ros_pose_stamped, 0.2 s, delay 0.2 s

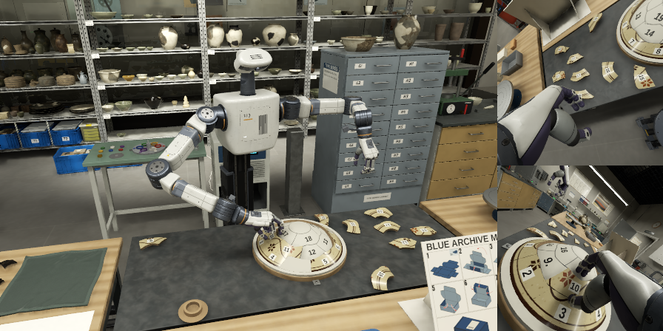R 556 -146 81, 13 42 -90, 36 82 44, 46, tips 15 15 124, 24 77 125, 7 76 125, -10 42 56, -22 42 51. L 447 368 213, -34 1 -94, -94 0 34, 44, tips 15 -18 124, 24 -77 125, 6 -77 125, -10 -40 66, -21 -39 59. Base. Camera 1514 -698 849, -83 39 -40, 44 90 -2
right_pose: {position: {x: 0.5561, y: -0.1461, z: 0.0815}, orientation: {x: 0.195, y: 0.954, z: 0.226, w: 0.020}}
right_gripper: {position: 0.0459}
right_thumb: {thumb_x: 0.0152, thumb_y: 0.0154, thumb_z: 0.1243}
right_index: {index_x: 0.0238, index_y: 0.0768, index_z: 0.1251}
right_middle: {middle_x: 0.0066, middle_y: 0.0758, middle_z: 0.1255}
right_ring: {ring_x: -0.0099, ring_y: 0.0422, ring_z: 0.0560}
right_little: {little_x: -0.0218, little_y: 0.0418, little_z: 0.0510}
left_pose: {position: {x: 0.4465, y: 0.3683, z: 0.2129}, orientation: {x: 0.696, y: -0.697, z: -0.124, w: 0.120}}
left_gripper: {position: 0.0438}
left_thumb: {thumb_x: 0.0151, thumb_y: -0.0183, thumb_z: 0.1244}
left_index: {index_x: 0.0238, index_y: -0.0769, index_z: 0.1254}
left_middle: {middle_x: 0.0063, middle_y: -0.0773, middle_z: 0.1252}
left_ring: {ring_x: -0.0098, ring_y: -0.0401, ring_z: 0.0656}
left_little: {little_x: -0.0213, little_y: -0.0392, little_z: 0.0589}
base: {forward: 0.0000, left: 0.0000, turn_left: 0.000}

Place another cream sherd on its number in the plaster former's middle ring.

right_pose: {position: {x: 0.5555, y: -0.1490, z: 0.0859}, orientation: {x: 0.195, y: 0.954, z: 0.225, w: 0.020}}
right_gripper: {position: 0.0464}
right_thumb: {thumb_x: 0.0152, thumb_y: 0.0165, thumb_z: 0.1243}
right_index: {index_x: 0.0238, index_y: 0.0775, index_z: 0.1251}
right_middle: {middle_x: 0.0067, middle_y: 0.0783, middle_z: 0.1255}
right_ring: {ring_x: -0.0098, ring_y: 0.0409, ring_z: 0.0602}
right_little: {little_x: -0.0218, little_y: 0.0398, little_z: 0.0549}
left_pose: {position: {x: 0.4473, y: 0.3354, z: 0.2200}, orientation: {x: 0.651, y: -0.741, z: -0.125, w: 0.105}}
left_gripper: {position: 0.0465}
left_thumb: {thumb_x: 0.0152, thumb_y: -0.0158, thumb_z: 0.1244}
left_index: {index_x: 0.0235, index_y: -0.0774, index_z: 0.1253}
left_middle: {middle_x: 0.0063, middle_y: -0.0774, middle_z: 0.1250}
left_ring: {ring_x: -0.0099, ring_y: -0.0401, ring_z: 0.0666}
left_little: {little_x: -0.0212, little_y: -0.0392, little_z: 0.0600}
